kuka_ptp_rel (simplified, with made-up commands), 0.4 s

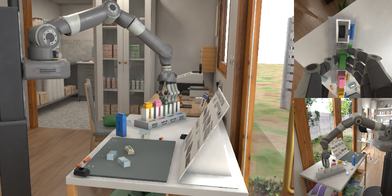R joints -19 63 -24 71 8 59 44, 738 47 130, 1 -5 -100, 38 -92 6, 23, tips 0 -26 176, 30 20 178, 0 21 178, -30 19 178. Torso joints 892. Base. Camera -69 -1455 438, 41 90 -17, 91 -41 1

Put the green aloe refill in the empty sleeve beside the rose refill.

PTP_REL {A1 -0.01, A2 -0.05, A3 0.00, A4 0.08, A5 0.02, A6 -0.05, A7 0.00}
GRIP(36.2)
SET_thumb({thumb_x 0.0, thumb_y -7.7, thumb_z 0.2})
SET_index({index_x 0.0, index_y 9.3, index_z 0.2})
SET_middle({middle_x 0.0, middle_y 8.3, middle_z 0.2})
SET_ring({ring_x 0.0, ring_y 9.3, ring_z 0.2})
